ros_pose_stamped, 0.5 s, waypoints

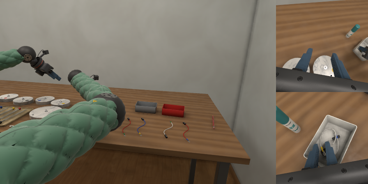R 856 479 36, 61 4 -79, 6 -100 0, 17. L 717 700 163, 71 6 -70, 9 -100 0, 48. Camera 235 -443 432, 69 66 -29, 70 -72 3
right_pose: {position: {x: 0.8557, y: 0.4790, z: 0.0356}, orientation: {x: -0.946, y: -0.028, z: -0.324, w: 0.009}}
right_gripper: {position: 0.0173}
left_pose: {position: {x: 0.7175, y: 0.7001, z: 0.1633}, orientation: {x: -0.922, y: -0.041, z: -0.384, w: 0.015}}
left_gripper: {position: 0.0483}

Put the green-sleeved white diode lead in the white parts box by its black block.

right_pose: {position: {x: 0.8552, y: 0.4545, z: 0.0878}, orientation: {x: -0.941, y: -0.072, z: -0.329, w: 0.028}}
left_pose: {position: {x: 0.7174, y: 0.7002, z: 0.1633}, orientation: {x: -0.922, y: -0.041, z: -0.384, w: 0.015}}
